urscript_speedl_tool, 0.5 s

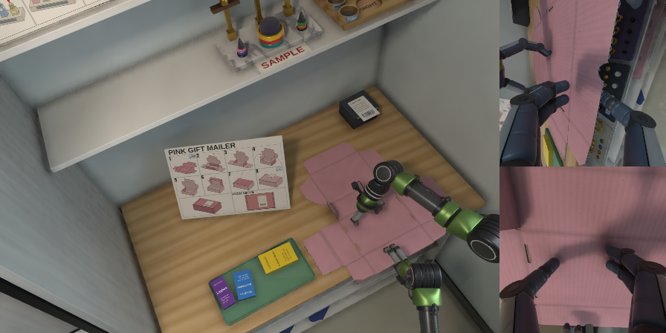R 221 1391 674, 0 100 1, 82 -1 58, 68, tips 0 -43 145, 12 42 147, -12 42 147. L 285 1398 520, -27 59 76, 28 80 -53, 40, tips 0 29 145, 12 -27 146, -12 -27 146. Base. Camera 1411, -12 83 55, 99 14 0

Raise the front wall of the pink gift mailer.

speedl(in_tool([0.000, 0.000, 0.000, 0.00, 0.00, 0.00]), a=5) # right
rq_move(114) # right
set_thumb([0.000, 0.000, 0.000]) # right
set_index([0.000, 0.000, 0.000]) # right
set_middle([0.000, 0.000, 0.000]) # right
speedl(in_tool([0.004, -0.131, -0.007, 0.05, -0.03, -0.01]), a=5) # left
rq_move(191) # left
set_thumb([0.000, -0.003, -0.003]) # left
set_index([0.000, 0.000, 0.000]) # left
set_middle([0.000, 0.000, 0.000]) # left
set_base([0.000, 0.000, 0.000])
